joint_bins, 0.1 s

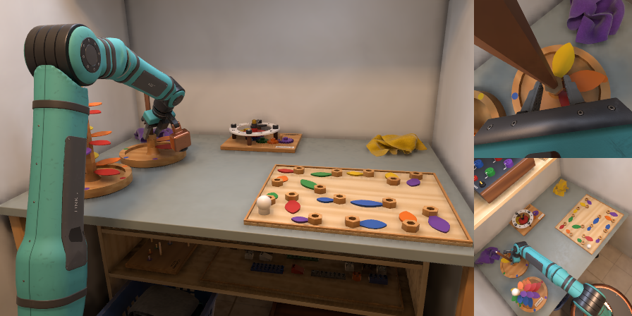R joints 0 15 96 43 53 101, 862 123 95, 34 54 -77, 85 -53 0, 42. Base. Camera -456 -512 456, 93 22 -31, 21 -98 -4

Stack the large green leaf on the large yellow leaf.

132 125 130 126 130 127 97 128 128 128
